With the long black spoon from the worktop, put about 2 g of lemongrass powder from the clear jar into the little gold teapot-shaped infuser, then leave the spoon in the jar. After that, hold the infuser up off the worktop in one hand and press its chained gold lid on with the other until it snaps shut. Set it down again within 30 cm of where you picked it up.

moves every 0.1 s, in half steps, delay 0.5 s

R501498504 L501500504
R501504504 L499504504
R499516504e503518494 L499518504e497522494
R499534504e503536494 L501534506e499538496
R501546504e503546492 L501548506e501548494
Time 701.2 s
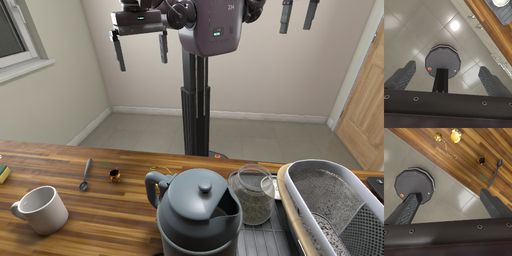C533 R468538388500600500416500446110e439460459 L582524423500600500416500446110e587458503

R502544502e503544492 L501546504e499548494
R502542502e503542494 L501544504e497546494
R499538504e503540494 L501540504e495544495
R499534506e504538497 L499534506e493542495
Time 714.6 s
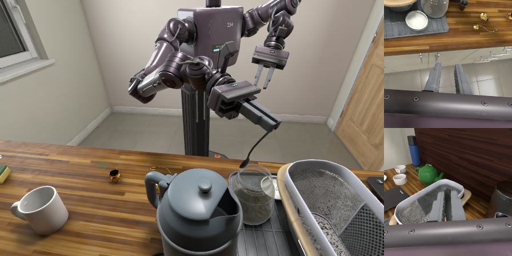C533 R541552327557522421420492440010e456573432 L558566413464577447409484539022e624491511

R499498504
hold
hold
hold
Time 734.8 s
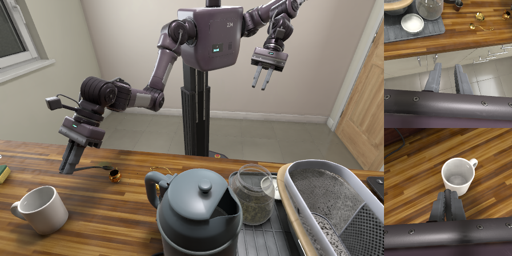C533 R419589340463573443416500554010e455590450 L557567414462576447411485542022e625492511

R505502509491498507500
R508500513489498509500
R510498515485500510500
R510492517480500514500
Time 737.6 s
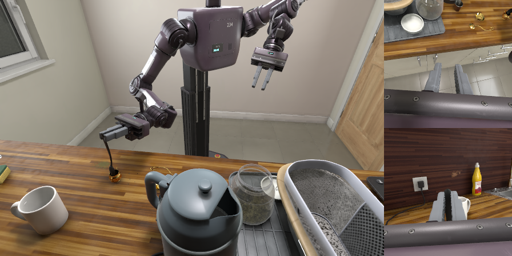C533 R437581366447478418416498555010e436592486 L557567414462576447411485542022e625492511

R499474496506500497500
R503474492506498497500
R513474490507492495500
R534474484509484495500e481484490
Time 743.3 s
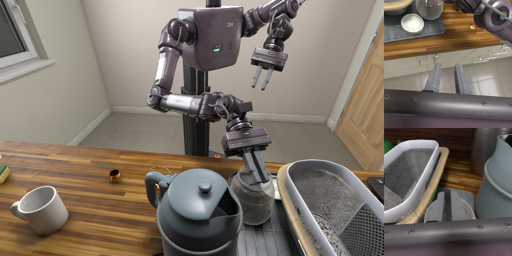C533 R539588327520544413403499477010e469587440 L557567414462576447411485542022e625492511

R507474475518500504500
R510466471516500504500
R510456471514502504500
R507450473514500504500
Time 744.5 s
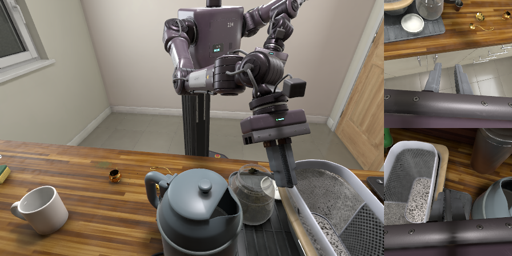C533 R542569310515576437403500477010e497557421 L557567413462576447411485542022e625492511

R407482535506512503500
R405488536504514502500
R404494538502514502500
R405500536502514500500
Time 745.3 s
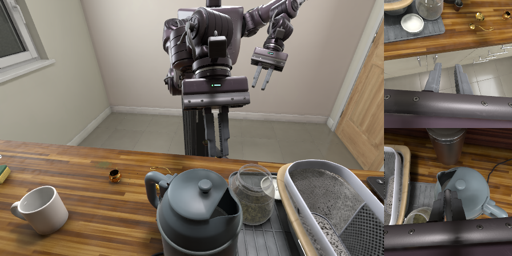C533 R506558318503582443400499493010e488564422 L557567414462576447411485542022e625492511

R410528525496514501500
R410534523496514501500
R411540521494514501500
R411542519494514501500
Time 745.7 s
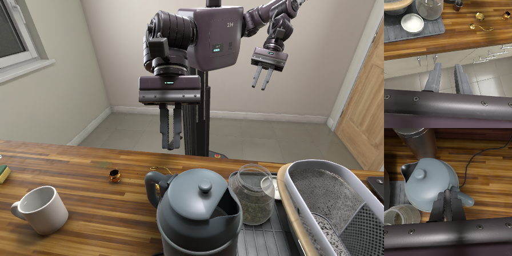C533 R485560325497582443400499504010e481572426 L557567414462576447411485542022e625492511

R413544519494514501500
R415546520492514501500
R417544520492514501500
R419542520494514501500
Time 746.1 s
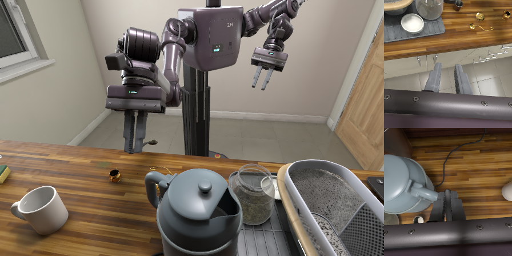C533 R465567329490580441401498515010e473580432 L557567414462576447411485542022e625492511

R427538519494512501500e456512531
R437532516494510501500e458508529
R450526514496508501500e471506523
R462518511498506502500
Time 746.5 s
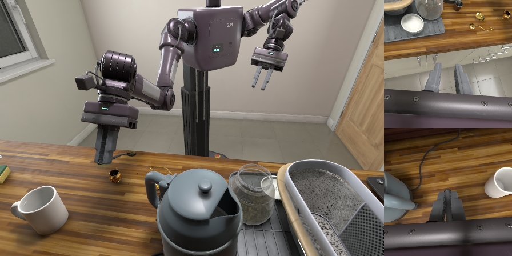C533 R445578333483577438403499525010e465587441 L557567414462576447411485542022e625492511

R477512509498506502500
R487506506
R493502505
hold
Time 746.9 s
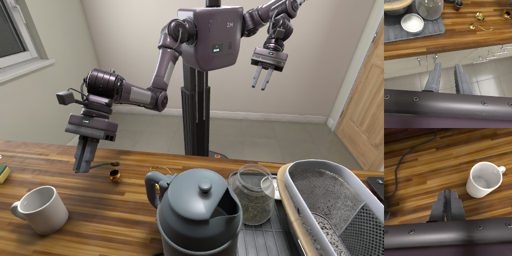C533 R430586336477574436406499534010e458589447 L556567414462576447411485542022e625492511

hold
hold
hold
hold
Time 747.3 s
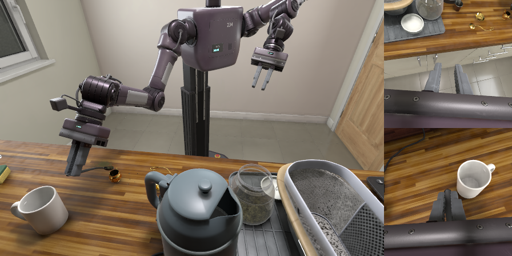C533 R425589337474573436407499537010e455590449 L557567414462576447411485542022e625492511

hold
R501498504498500500500
R503498506496500501500
R505500509492500503500
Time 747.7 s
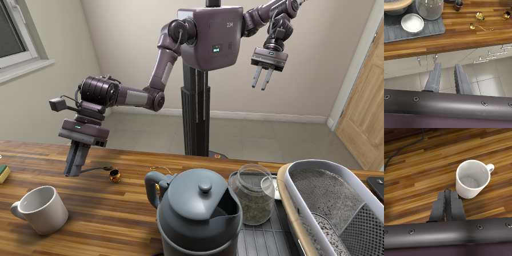C533 R424589337474573437407499537010e456590449 L557567414462576447411485542022e625492511

R506502513487500504500
R506500517485498506500
R508494519481498508500
R508488519479500509500
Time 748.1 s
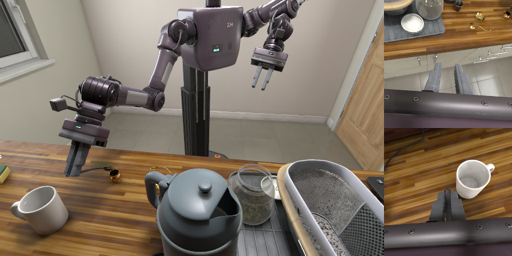C533 R425590337474572436407499537010e455591450 L557567414462576447411485542022e625492511

R509484521477502509500
R509482523475500509500
R509482525474500511500
R511482526474500511500
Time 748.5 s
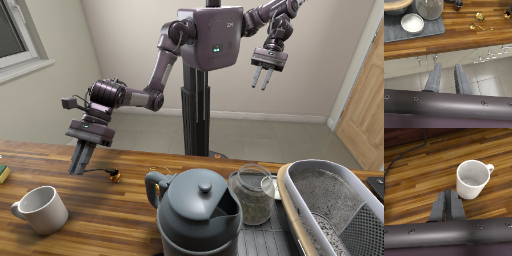C533 R426590340471563428407499536010e452595460 L557567414462576447411485542022e625492511

R511484526477500509500
R511486526479500509500
R511486526479500509500
R509486525477500509500
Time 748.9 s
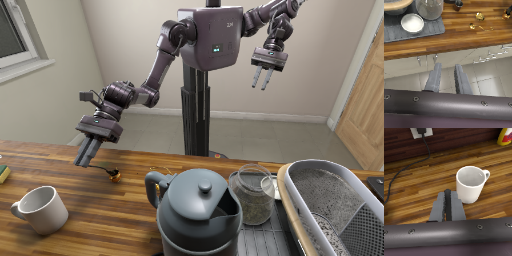C533 R428587345467546418407499537010e444595474 L557567414462576447411485542022e625492511

R509488525477500509500
R511490528479500509500
R511490528479500509500
R511490528477500509500e499498522
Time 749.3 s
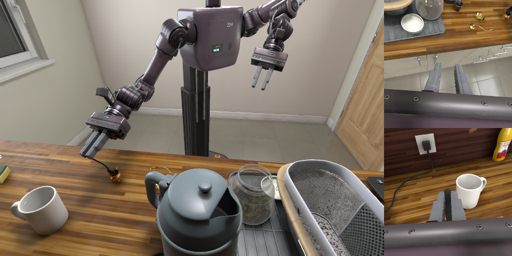C533 R430584350464529411407499537010e438593485 L557567414462576447411485542022e625492511

R510494530477500509500
R510494530479500509500
R510494530479500507500
R512496530477500507500
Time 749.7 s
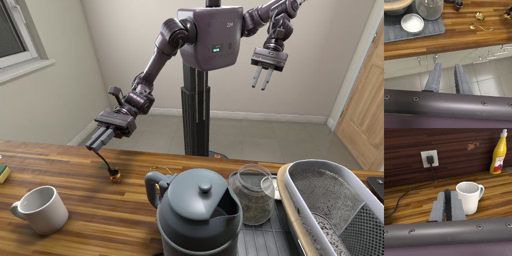C533 R432582355463511408407498537010e436592492 L557567414462576447411485542022e625492511

R512496530477500509500
R511498528479500509500
R511498526481500508500
R507492521485500506500
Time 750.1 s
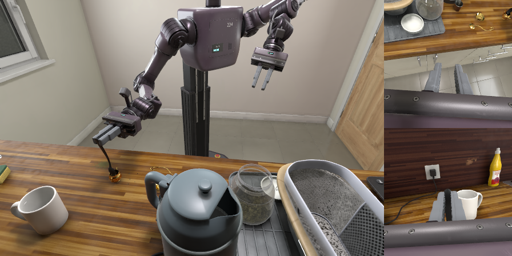C533 R434581361463494407407499537010e438593498 L557567414462576447411485542022e625492510

R504488513492500503500
R501482504498500500500
R498476498502500498500
R497474494506500499500
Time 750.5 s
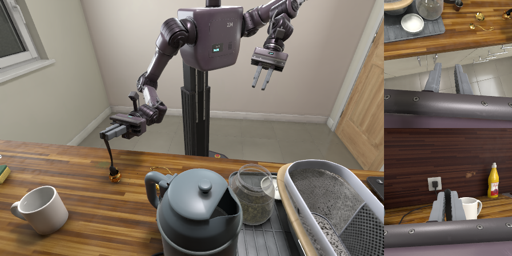C533 R437581367464476410407499538010e441594502 L557567414462576447411485542022e625492510

R501474494508500497500
R515472490508494497500
R534470484508488497500e478488481
R558472475513480496500
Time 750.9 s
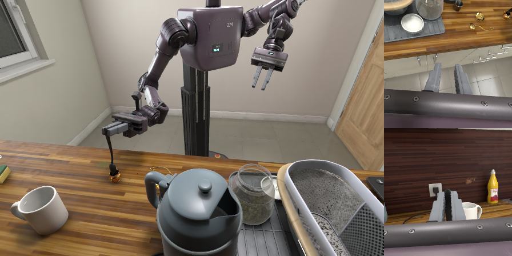C533 R437577368464474411407499538010e440594502 L557567414462576447411485542022e625492510

R577472465515472494500
R589470463515468494500
R593470463515470496500
R596470462514472498500e486488438
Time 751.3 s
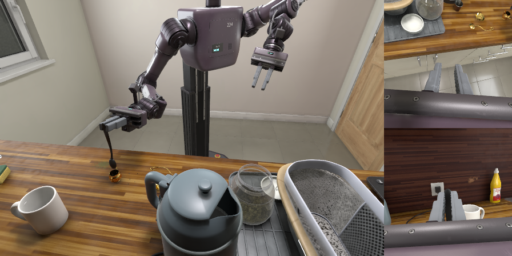C533 R440572364467480408406498534010e437592499 L557567414462576447411485542022e625492510

R596470462512474498500e489488428
R595472464512478498500e500490423
R597474464512480498500e510492419
R598474462512482500500e519490414
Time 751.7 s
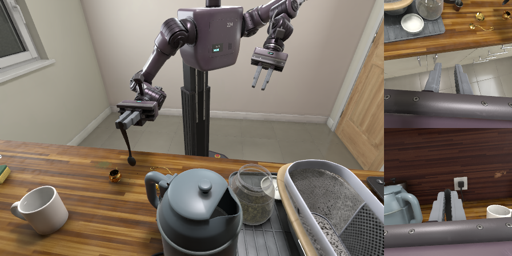C533 R459566356488492401401500513010e433590491 L557567414462576447411485542022e625492510

R597472464510486501500e527488411
R597472464508490503500
R597474464507492505500
R597474464507494505500
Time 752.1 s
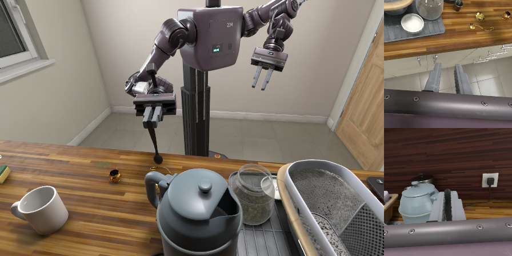C533 R480560347505502400400502495010e433588475 L557567414462576447411485542022e625492511

R595474466507496505500
R593478467505496505500
R589484469506494503500
R584492472506494501500
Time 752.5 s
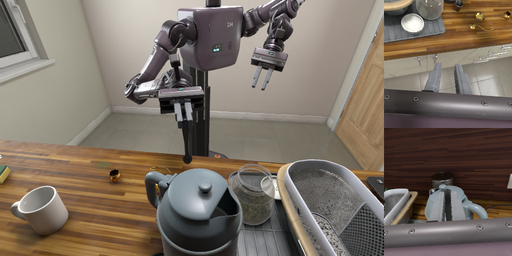C533 R502555337513509401401500487010e441585455 L557567414462576447411485542022e625492510

R580498476506492501500
R569502478506492501500
R559502483504492501500
R539502491502494500500
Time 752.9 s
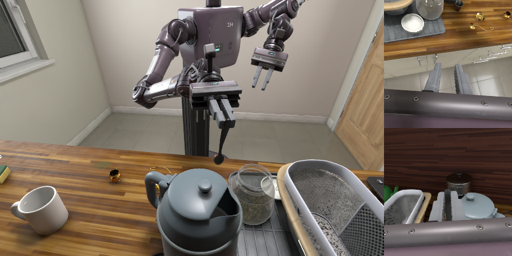C533 R522551329515515402401498484010e455582440 L557567413462576447411485542022e625492511

R523500497502496498500
R510498501
R504498502
hold
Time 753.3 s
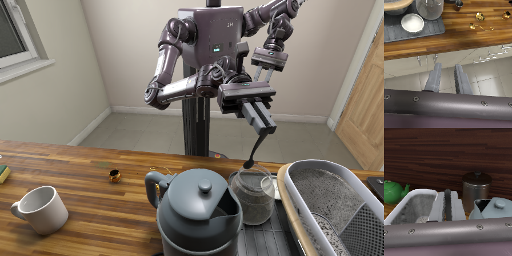C533 R537551323520519404402498479010e468580434 L557567414462576447411485542022e625492511

hold
R499504504
R499514506
R499530506e490502503
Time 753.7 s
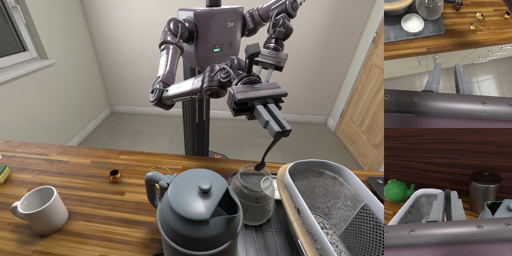C533 R540552322522520405403499477010e470580433 L556567414462576447411485542022e625492511

R499546506502500500500
R497562508504500501500
R499568510504500501500
R501566510504500502500
R501562510506500503500
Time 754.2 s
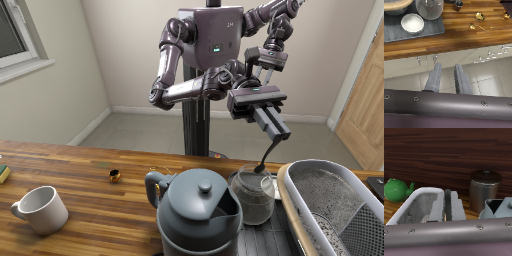C533 R540555323522520405403499477010e469580434 L557567414462576447411485542022e625492511

R498554512506500501500
R498546512506500501500
R498538512506500501500
R498532512506500501500
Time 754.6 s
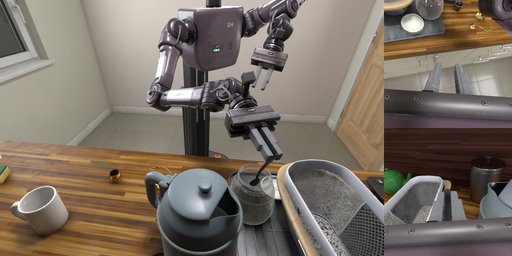C533 R540570324522523405403499477010e466584437 L557567414462576447411485542022e625492511

R498526512506500501500
R499520510506500503500
R499512508
R499506506502500500512
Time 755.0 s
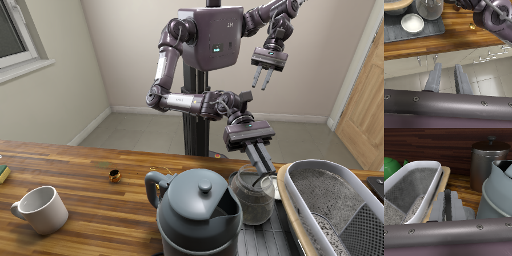C533 R540581325522528407403499477010e466586440 L557567414462576447411485542022e625492511

R499502504
hold
hold
hold
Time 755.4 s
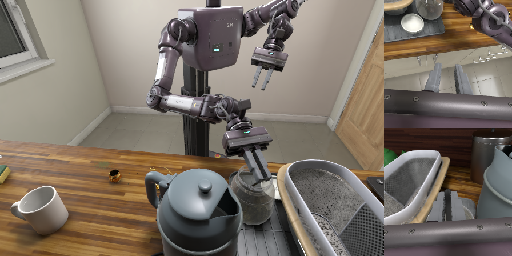C533 R539586327521532408403499477010e465587441 L557567414462576447411485542022e625492511

hold
hold
hold
hold
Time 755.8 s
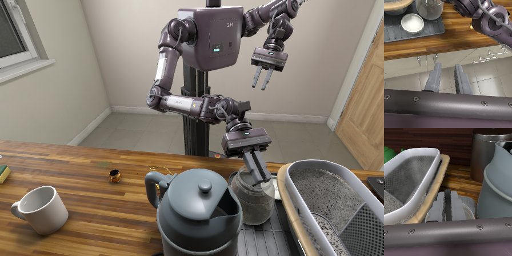C533 R539587327522532408403499477019e465587441 L557567414462576447411485542022e625492511

hold
hold
hold
hold
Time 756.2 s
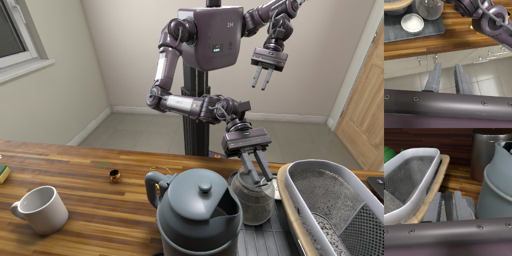C533 R539587327522532408403499477022e465587441 L557567414462576447411485542022e625492511

hold
R499492506
R499484510
R498470516
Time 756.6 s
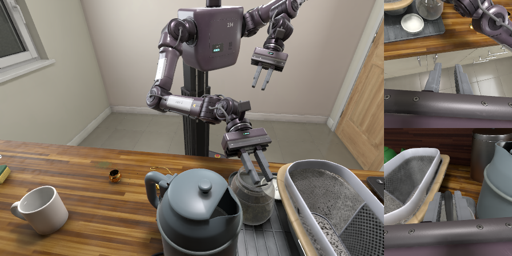C533 R539587327522532408403499477022e465587441 L557567414462576447411485542022e625492511

R495460522e493492495
R489460525502504498500
R480464528504510497500
R468478530511516493500
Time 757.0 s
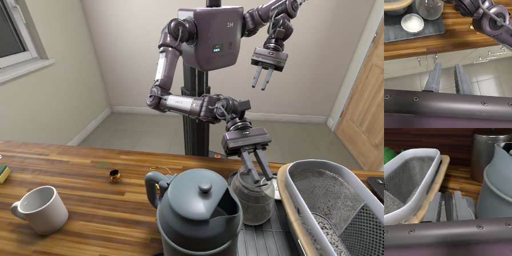C533 R539586328522532408403499477022e465587442 L557567414462576447411485542022e625492511

R458492531515520490500
R454504532518526488500
R450510532518528488500
R449516534519528490500
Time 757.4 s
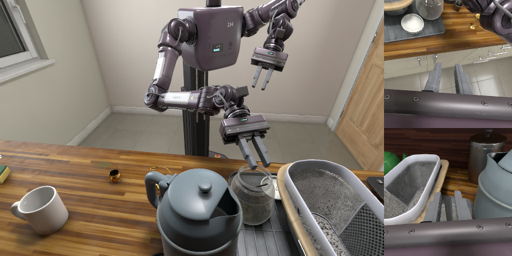C533 R536578332519534408402501480022e462587442 L557567414462576447411485542022e625492511

R449520536521530491500
R451522536521530493500
R455526537519528492500
R455530539521530493500
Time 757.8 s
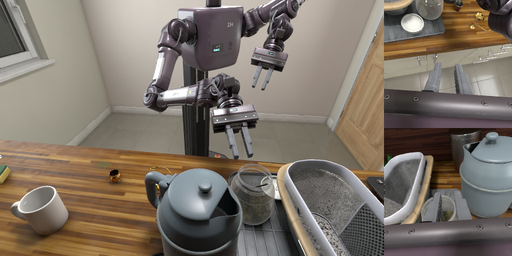C533 R526578339506544411401511499022e461588444 L557567414462576447411485542022e625492510

R457532541521530495500
R459536541521528497500
R459540541523528497500
R458542543523530497500
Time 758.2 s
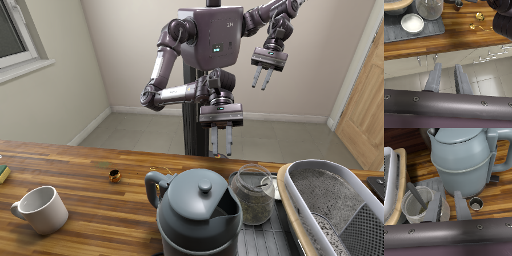C533 R515584346490558419404516522022e457586444 L557567414462576447411485542022e625492510

R460546543522530499500
R464546544522528499500
R466542544520526499500
R469536538518524498500
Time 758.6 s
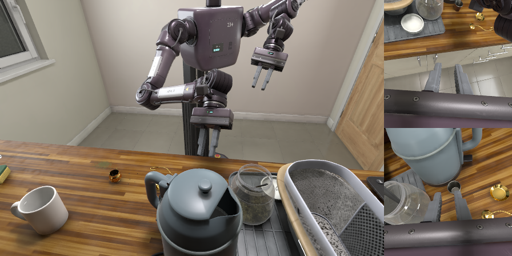C533 R506592355477571434412514546022e454585444 L557567414462576447411485542022e625492510

R476528529514520498500
R485518520510514499500
R492510513506508501500
R497504510
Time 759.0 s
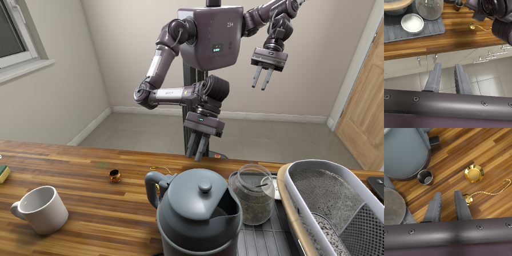C533 R498602364465581452424506565022e452585445 L557567414462576447411485542022e625492510

hold
hold
hold
R498504500500500500496
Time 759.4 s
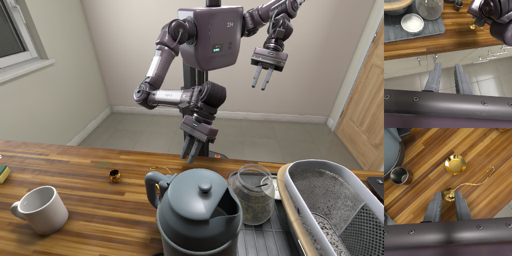C533 R494608368461585464432500573022e452585446 L557567414462576447411485542022e625492510

R496512498
R493522495
R489532493
R489536491
R493532493
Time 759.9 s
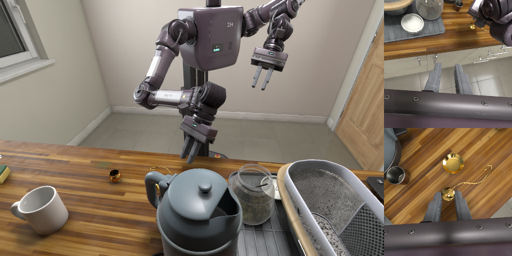C533 R493608369461585464432500573022e452585446 L557567414462576447411485542022e625492511

R496526499
R498516502
R500508502
R501504504
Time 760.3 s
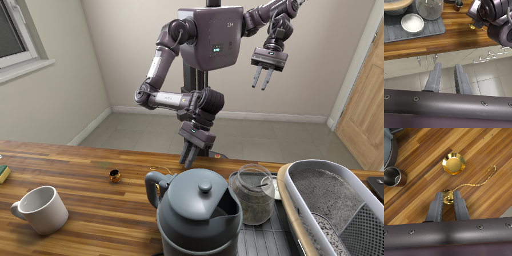C533 R491614367461585464432500574018e453588448 L557567414462576447411485542022e625492510

hold
hold
R500498502500500500482
hold
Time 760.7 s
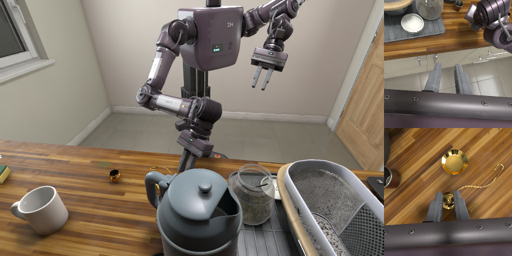C533 R490619366461585464432500573018e453589450 L557567414462576447411485542022e625492510

hold
hold
hold
hold
hold
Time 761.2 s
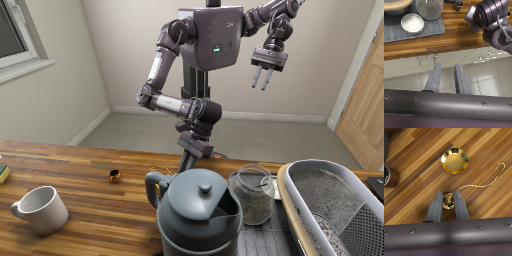C533 R490620366461585464432500573018e453589450 L557567414462576447411485542022e625492510

hold
R505490505500494500500
R509484505500490500500
R513478508500482500500
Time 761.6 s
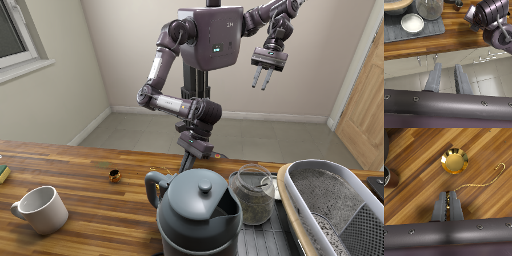C533 R491620366461585464432500573004e453589450 L557567414462576447411485542022e625492510

R519476508500476500500
R525484511500470500500
R529494512500468500500
R529498512500466500500
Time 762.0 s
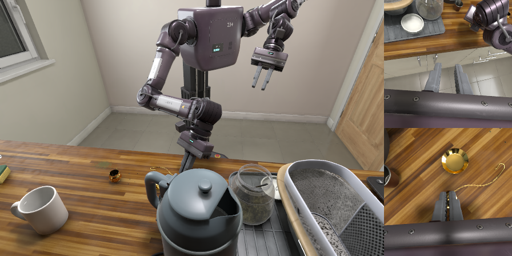C533 R491619366462585463430500571004e453589450 L557567413462576447411485542022e625492510

R529498512500464500500
R531500512500464500500
R531500512498466500500
R530498514498466500500
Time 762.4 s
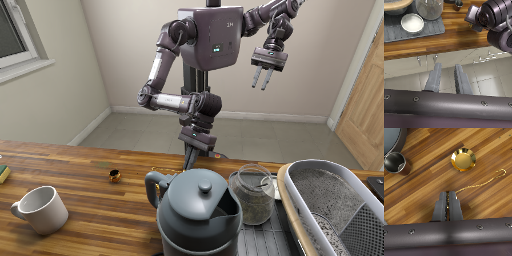C533 R496616367470585457417500556004e453592454 L557567414462576447411485542022e625492510

R530498514500464500500
R530500514500464500500
R530500514500466500500
R529498514500466500500
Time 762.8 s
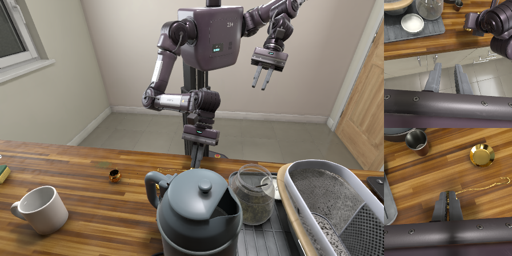C533 R502616369483585450405500532004e457598462 L557567414462576447411485542022e625492510

R529498514498464500500
R530500516498464500500
R530500516500466500500
R530498516500466500500
